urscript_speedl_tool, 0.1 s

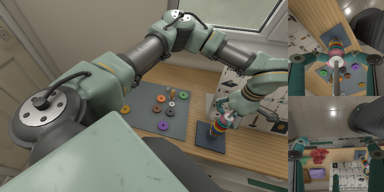R 534 232 -132, 0 100 0, -67 0 74, 142, tips 0 -82 147, 71 41 147, -71 41 147. L 333 495 268, 0 100 0, -33 0 -94, 38, tips 0 28 132, 23 -13 132, -23 -13 132. Base. Head 48 52. Camera 697, 0 79 61, 100 0 0

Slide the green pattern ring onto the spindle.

speedl(in_tool([0.000, 0.000, 0.000, 0.00, 0.00, 0.00]), a=5) # right
rq_move(0) # right
set_thumb([0.000, 0.000, 0.000]) # right
set_index([0.000, 0.000, 0.000]) # right
set_middle([0.000, 0.000, 0.000]) # right
speedl(in_tool([-0.045, -0.054, -0.054, 0.00, 0.00, 0.00]), a=5) # left
rq_move(148) # left
set_thumb([0.000, 0.020, 0.032]) # left
set_index([0.015, -0.010, 0.025]) # left
set_middle([-0.016, -0.009, 0.024]) # left
set_base([0.000, 0.000, 0.00])
set_head([0.00, 0.00])
